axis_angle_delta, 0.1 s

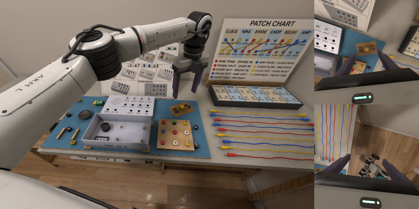R 300 -386 254, 0 0 -100, -94 -33 0, 128. L 589 33 117, 0 0 -100, 65 -76 0, 88. Base. Camera 148 24 457, 68 21 -70, 30 -95 0

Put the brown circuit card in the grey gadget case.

right position: 0.0 0.0 0.0
left position: 0.0 0.0 -3.0; rotation: -0.20 -0.96 0.17 0.1; gripper: 5.0
base: 0.0 0.0 0.0
